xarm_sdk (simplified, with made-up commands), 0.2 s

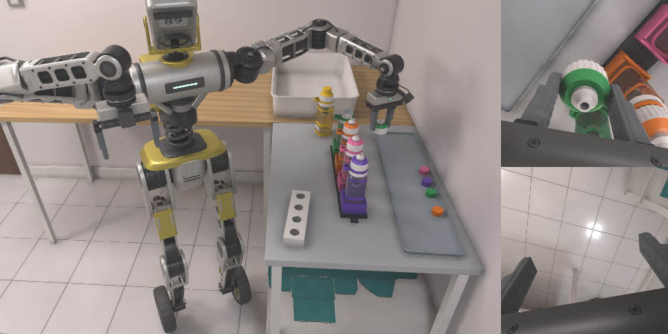R 348 -204 365, 0 0 -100, 0 100 0, 110. L 273 610 185, 0 0 -100, -4 -100 0, 49. Base. Camera 1237 -276 903, -75 32 -58, 40 92 -2
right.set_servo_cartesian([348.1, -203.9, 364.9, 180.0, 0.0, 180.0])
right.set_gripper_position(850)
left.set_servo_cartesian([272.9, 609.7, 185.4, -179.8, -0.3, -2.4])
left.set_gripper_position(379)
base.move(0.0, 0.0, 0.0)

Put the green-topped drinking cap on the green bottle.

right.set_servo_cartesian([348.1, -204.0, 364.9, 180.0, 0.0, 180.0])
left.set_servo_cartesian([251.9, 603.6, 198.4, -180.1, 0.2, 17.1])
left.set_gripper_position(302)
